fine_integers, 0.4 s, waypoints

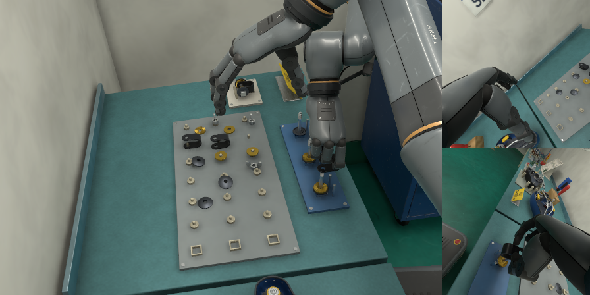R 356 -36 101, 0 -3 -100, 6 100 -3, 8, tips 17 28 108, 25 60 110, 6 45 64, -14 42 56. L 497 92 369, 0 0 -100, -100 0 0, 96, tips 17 13 122, 29 -106 123, 6 -107 125, -18 -107 121. Camera 516 642 753, 7 -75 -66, -100 -1 -8
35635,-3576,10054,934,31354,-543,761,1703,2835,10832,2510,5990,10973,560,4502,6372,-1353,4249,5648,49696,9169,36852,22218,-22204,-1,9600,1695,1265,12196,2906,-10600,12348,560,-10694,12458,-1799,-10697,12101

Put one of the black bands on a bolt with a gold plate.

35777,-3513,9575,937,31362,-552,0,2001,4538,10008,2414,4417,10023,560,4452,6409,-1331,4174,5709,49703,9160,36852,22219,-22206,1,9600,1695,1265,12196,2906,-10600,12348,560,-10694,12458,-1799,-10697,12101
